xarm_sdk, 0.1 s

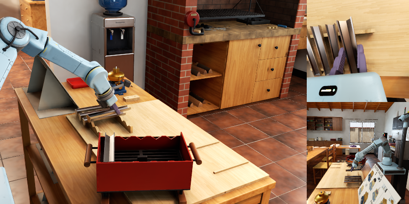R 627 332 101, 50 5 -87, 11 -99 1, 29. Base. Camera 123 -796 657, 47 79 -38, 87 -50 4
arm.set_servo_cartesian([626.9, 332.5, 100.5, 179.4, -30.0, 6.8])
arm.set_gripper_position(343)
base.move(0.0, 0.0, 0.0)

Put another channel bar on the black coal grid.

arm.set_servo_cartesian([617.0, 297.0, 137.6, 179.4, -29.3, 15.3])
arm.set_gripper_position(3)
